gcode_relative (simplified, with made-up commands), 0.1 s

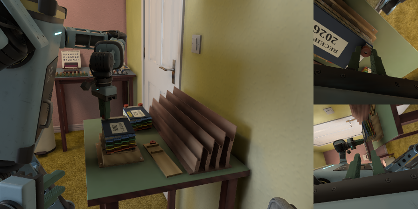R 141 -384 161, 44 88 -16, -7 -15 -99, 24. L 263 64 136, 0 0 -100, -45 89 0, 23. Base. Camera 225 -837 470, 25 92 -31, 96 -26 2

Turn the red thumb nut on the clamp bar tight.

T2 G91 G1 X0.0 Y0.0 Z0.0 A0.0 B0.0 C-11.7 S18.5
